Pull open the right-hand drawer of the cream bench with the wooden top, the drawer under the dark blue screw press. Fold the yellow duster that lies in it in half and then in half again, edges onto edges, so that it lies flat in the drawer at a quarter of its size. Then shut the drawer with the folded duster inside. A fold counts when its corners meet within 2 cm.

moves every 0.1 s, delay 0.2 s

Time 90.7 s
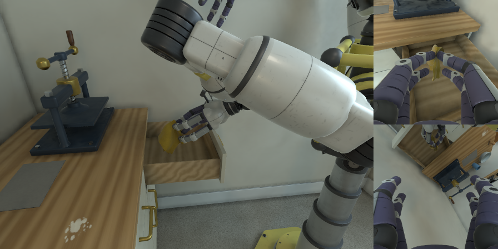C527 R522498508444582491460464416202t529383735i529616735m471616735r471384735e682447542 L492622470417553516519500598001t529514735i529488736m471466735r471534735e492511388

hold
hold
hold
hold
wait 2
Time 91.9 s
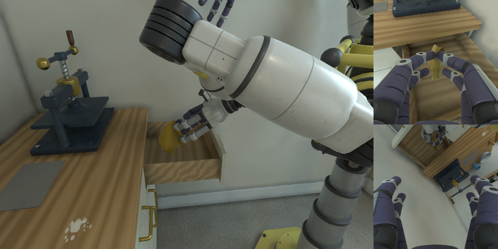C527 R521498508444582491460463416202t529383735i529616735m471616735r471384735e682447542 L492622470421560514518501598001t529514735i529488736m471466735r471534735e491511383

L497498501497501484500e496497463
L498498501498500484500
L499498501498500484500
L498498500498500485500
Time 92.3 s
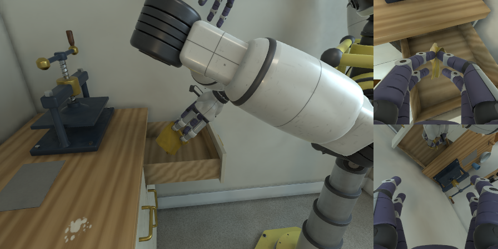C527 R522498508444582491460463416202t529383735i529616735m471616735r471384735e682448542 L492622470438578511518501598001t529514735i529488736m471466735r471534735e490510369

L497498500498501485500
L497498501498501485500
L497499500497500485500
L497499500497500484500
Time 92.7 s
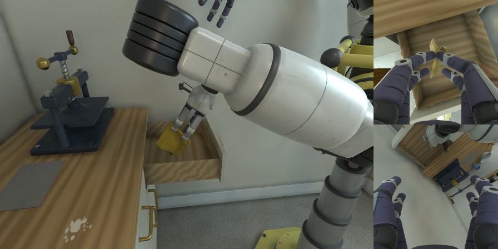C527 R522498508444582491460463416202t529383735i529616735m471616735r471384735e682447542 L492621470454589508519501598001t529514735i529488736m471466735r471534735e488513359

L497500500497500484500e496509488
L497500501498500485500
L497499501498500485500
L497500500497499485500
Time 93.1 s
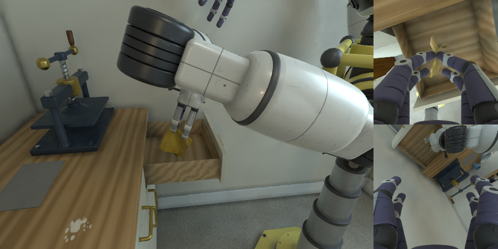C527 R522498508444582491460464416202t529383735i529616735m471616735r471384735e682447542 L492621470479598504519500598001t529514735i529488736m471466735r471534735e486517354

L497500500497499485500
L497500501497500485500
L497500501497500485500
L497501501497500486500
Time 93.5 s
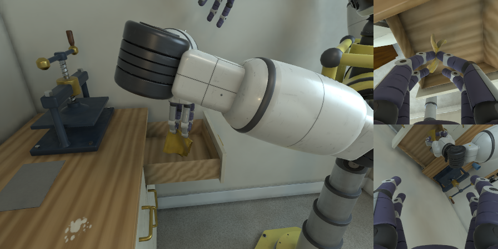C527 R522498508444582491460464416202t529383735i529616735m471616735r471384735e682447542 L492621470498600500519500598001t529514735i529488736m471466735r471534735e484522354

L498501501497500487500
L498501501498500490500
L499500500499500493500e499504504
hold
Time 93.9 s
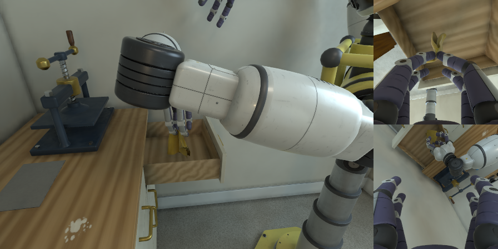C527 R521498508444582491460464416202t529383735i529616735m471616735r471384735e682447542 L492621470518598497519500598001t529514735i529488736m471466735r471534735e482528356

hold
hold
hold
hold
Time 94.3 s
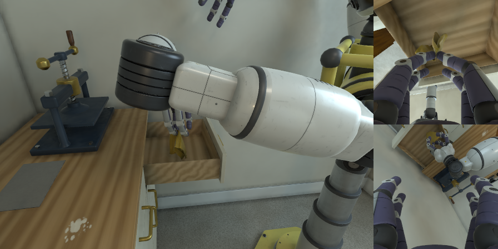C527 R522498508444582491460464416202t529383735i529616735m471616735r471384735e682447542 L492621470521598496519500598001t529514735i529488736m471466735r471534735e482528356

hold
hold
hold
hold
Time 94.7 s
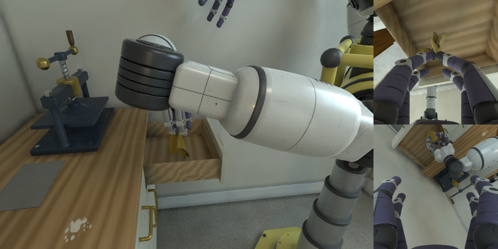C527 R522498508444582491460464416202t529383735i529616735m471616735r471384735e682447542 L492621470520598496519500598001t529514735i529488736m471466735r471534735e482528356

hold
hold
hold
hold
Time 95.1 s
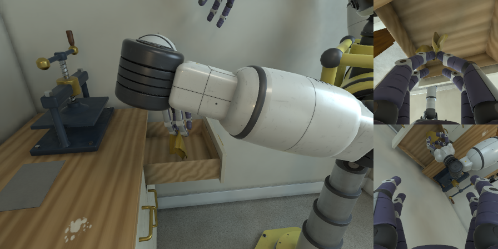C527 R522498508444582491460464416202t529383735i529616735m471616735r471384735e682447542 L492621470520598496519500598001t529514735i529488736m471466735r471534735e482528356

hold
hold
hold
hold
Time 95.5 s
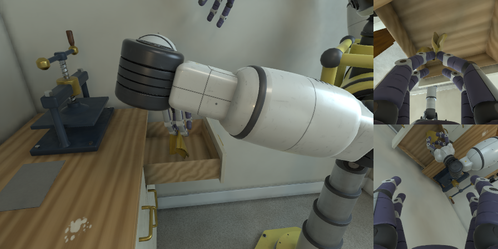C527 R522498508444582491460464416202t529383735i529616735m471616735r471384735e682447542 L492621470520598496519500598001t529514735i529488736m471466735r471534735e482528356

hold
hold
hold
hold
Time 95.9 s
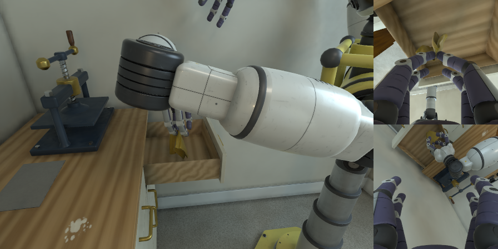C527 R522498508444582491460464416202t529383735i529616735m471616735r471384735e682447542 L492621470520598496519500598001t529514735i529488736m471466735r471534735e482528356

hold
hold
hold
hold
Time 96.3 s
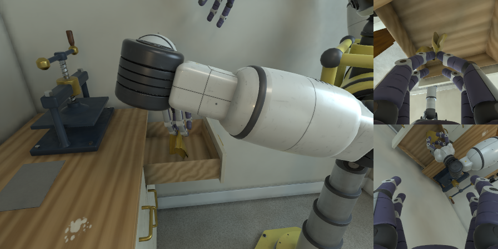C527 R522498508444582491460464416202t529383735i529616735m471616735r471384735e682447542 L492621470520598496519500598001t529514735i529488736m471466735r471534735e482528356

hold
L500500500500499503500
L501500499500499506500
L502498499501499510500
L502498499502498513500
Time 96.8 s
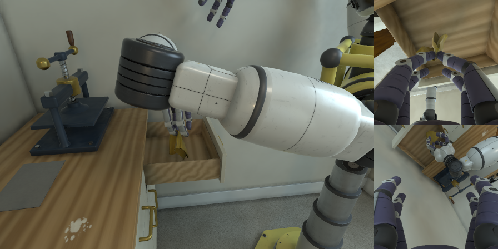C527 R521498508444582491460464416202t529383735i529616735m471616735r471384735e682447542 L492622470516599496518501598001t529514735i529488736m471466735r471534735e483527356

L503498498502497514500
L503498498502497515500
L503497498502498515500
L503498498502498515500
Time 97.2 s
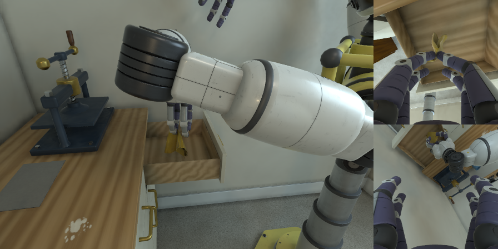C527 R521498508444582491460463416202t529383735i529616735m471616735r471384735e682448542 L492621470493600499514502599001t529514735i529488736m471466735r471534735e485521354

L503499498502498515500e508480506
L503499499501498515500
L503498499501498515500
L503499498501497515500
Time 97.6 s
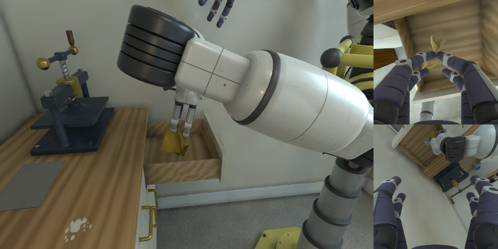C527 R521498508444582491460463416202t529383735i529616735m471616735r471384735e682447542 L492620469474597501511502599001t529514735i529488736m471466735r471534735e488513356

L502500498501497515500
L503500499501498515500
L503500499501498515500
L503499498501498515500
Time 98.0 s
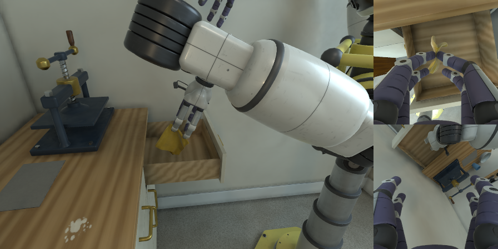C527 R522498508444582491460464416202t529383735i529616735m471616735r471384735e682447542 L492620469453588502506501600001t529514735i529488736m471466735r471534735e490507363

L503499499501498514500
L502500499501498513500
L501500499501498511500
L501500499500498508500
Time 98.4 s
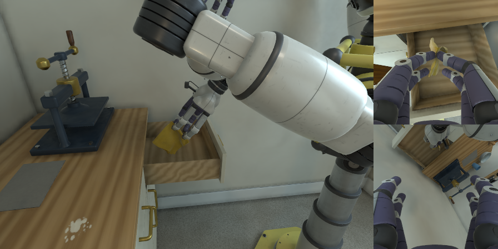C527 R522498508444582491460464416202t529383735i529616735m471616735r471384735e682447542 L492619468434575502503500600001t529514735i529488736m471466735r471534735e493504374

hold
hold
hold
hold
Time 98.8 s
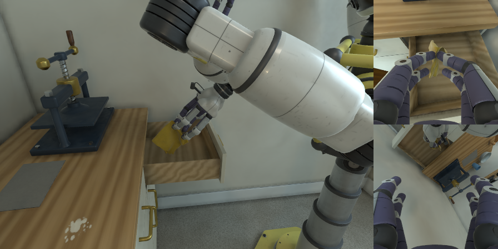C527 R522498508444582491460464416202t529383735i529616735m471616735r471384735e682447542 L492618468430572501501500600001t529514735i529488736m471466735r471534735e495503379

hold
hold
hold
hold
